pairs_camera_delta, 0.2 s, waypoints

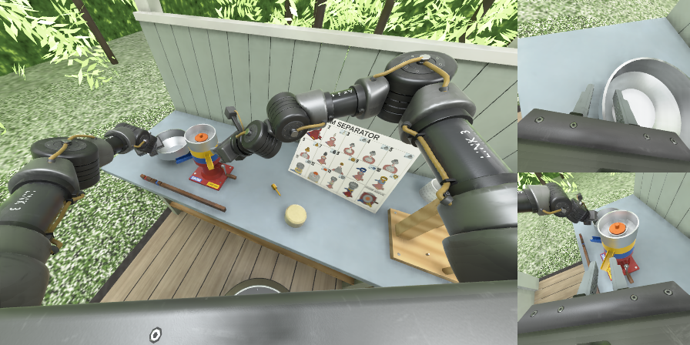R -133 -80 561, -68 -2 74, 57 -64 51, 22. L -534 -119 868, -41 -1 91, 81 -45 36, 36. Base. Camera 1449, 0 -62 -78

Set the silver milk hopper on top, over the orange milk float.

R: position x=+0 y=+0 z=+0 | L: position x=+0 y=+0 z=+0 grip=-36 | base forward=+0 left=+0 turn_left=+0.0
